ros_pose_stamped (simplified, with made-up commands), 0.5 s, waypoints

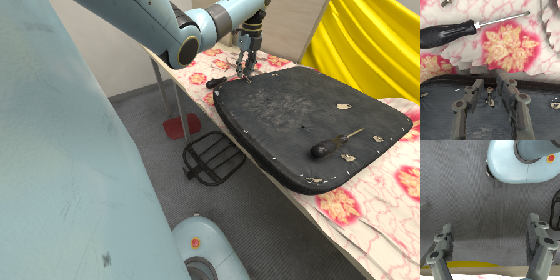R 217 -242 744, 0 0 -100, 0 100 0, 104. L 551 467 819, 1 0 -100, 99 -14 1, 22. Camera 115 63 1104, 35 52 -78, 83 -55 0
right_pose: {position: {x: 0.2169, y: -0.2416, z: 0.7435}, orientation: {x: 0.000, y: 1.000, z: 0.000, w: 0.002}}
right_gripper: {position: 0.1040}
left_pose: {position: {x: 0.5507, y: 0.4668, z: 0.8188}, orientation: {x: 0.754, y: 0.657, z: 0.002, w: 0.004}}
left_gripper: {position: 0.0223}

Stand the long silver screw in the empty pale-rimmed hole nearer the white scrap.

right_pose: {position: {x: 0.2171, y: -0.2416, z: 0.7435}, orientation: {x: 0.000, y: 1.000, z: 0.000, w: 0.002}}
left_pose: {position: {x: 0.5500, y: 0.4666, z: 0.8184}, orientation: {x: 0.754, y: 0.657, z: 0.002, w: 0.004}}
left_gripper: {position: 0.0252}
